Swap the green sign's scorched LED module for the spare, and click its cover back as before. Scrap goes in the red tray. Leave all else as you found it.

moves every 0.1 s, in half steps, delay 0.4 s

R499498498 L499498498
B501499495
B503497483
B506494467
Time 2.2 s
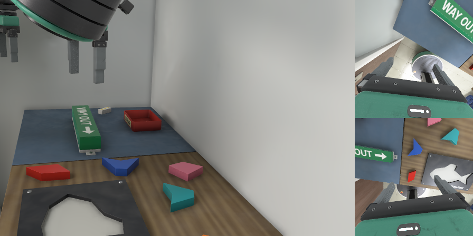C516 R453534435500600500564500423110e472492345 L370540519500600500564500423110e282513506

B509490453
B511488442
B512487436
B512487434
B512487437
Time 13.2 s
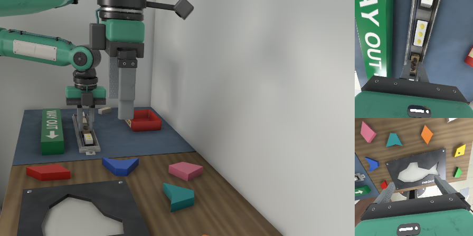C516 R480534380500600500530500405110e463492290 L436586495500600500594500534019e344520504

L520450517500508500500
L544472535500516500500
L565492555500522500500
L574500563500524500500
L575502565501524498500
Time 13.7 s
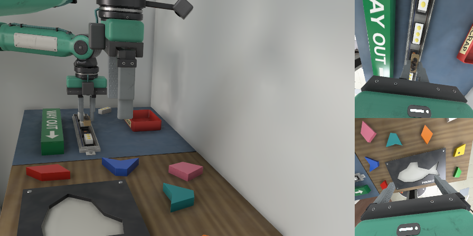C516 R480534380500600500530500405110e464492290 L438577497500600500595500533019e344518506

L573502564501526498500
L573500564501526498500
L573500562501526498500
L568500559501524498500
L553500548501518498500
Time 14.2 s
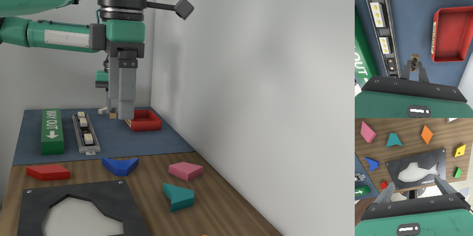C516 R480534380500600500530500405110e464492290 L456576513499600500599501512019e361514508

L537500531503512499500
L519498516503508499500
hold
hold
hold
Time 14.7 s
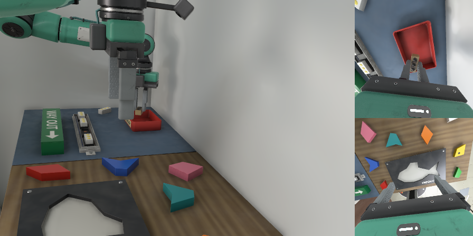C516 R480535380500600500530500405110e463492290 L474577528500600499600500491019e383507505

hold
hold
L498516499
L498536499
L498542496
L497538498
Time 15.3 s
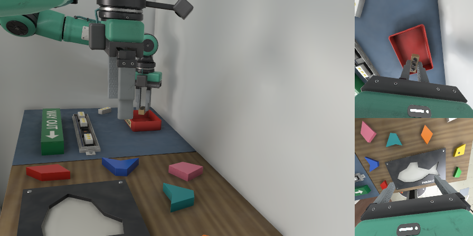C516 R480534380500600500530500405110e463492289 L476577530500600500599500488019e387506504

L498528499
L499518497
hold
hold
hold
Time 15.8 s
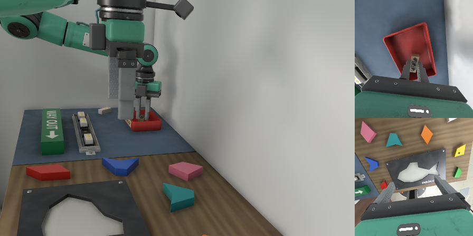C516 R480534380500600500530500405110e463492289 L476586530500600500599500488019e390507501

L496500500500500500515
hold
hold
hold
L499486497e507490504
